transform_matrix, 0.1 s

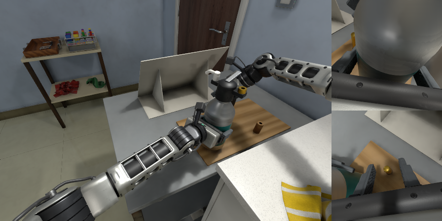R 584 -352 931, 35 56 -75, 85 -52 0, 46. L 470 -307 898, 43 -84 -34, -89 -46 0, 93. Base. Head -15 40. Camera 122 -22 1309, 74 -20 -64, -26 -97 0
right matrix: 0.395 0.851 0.345 0.584 0.643 -0.524 0.558 -0.352 0.656 0.002 -0.755 0.931; gripper: 0.046
left matrix: 0.156 -0.890 0.428 0.470 -0.305 -0.456 -0.836 -0.307 0.940 0.000 -0.342 0.898; gripper: 0.093
base: 0.000 0.000 0.000
head: -0.263 0.698

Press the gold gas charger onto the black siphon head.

right matrix: 0.388 0.858 0.337 0.577 0.651 -0.514 0.558 -0.350 0.652 0.003 -0.758 0.915
left matrix: 0.153 -0.890 0.429 0.470 -0.304 -0.456 -0.837 -0.307 0.940 -0.002 -0.340 0.898; gripper: 0.083
